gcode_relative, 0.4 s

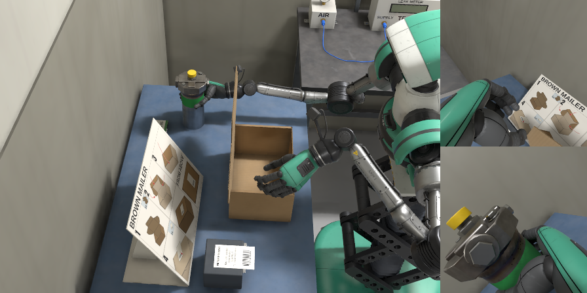R 750 -242 120, 70 69 -17, 70 -71 1, 67, tips 15 4 125, 21 85 125, 4 86 125, -13 88 122, -27 89 109. L 489 319 372, 70 -33 -63, -42 -91 0, 31, tips 15 -24 124, 21 -70 125, 4 -70 126, -12 -71 122, -27 -73 109. Base. Camera 536 1269 1433, 5 -70 -71, -100 -7 1

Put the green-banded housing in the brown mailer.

T1 G91 G1 X-45.4 Y-15.2 Z32.0 A0.3 B0.1 C8.2 S52.0
T1 M100 (thumb) -0.7 2.1 -0.6
T1 M100 (index) -0.7 0.9 -0.9
T1 M100 (middle) 0.1 1.9 0.0
T1 M100 (ring) 0.1 2.1 0.2
T2 G91 G1 X0.0 Y0.0 Z0.0 A0.0 B0.0 C0.0 S30.8
M100 (base) 0.3 0.0 0.0
